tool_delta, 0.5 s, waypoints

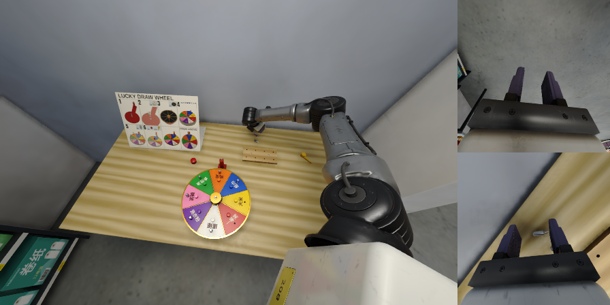R 173 674 624, 39 84 37, 68 0 -73, 52. L -351 549 -232, 0 100 0, 100 0 -6, 34. Base. Head -56 57. Camera 736, 0 83 55, 100 0 0

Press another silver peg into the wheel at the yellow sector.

R491505510500501500500 L500500500
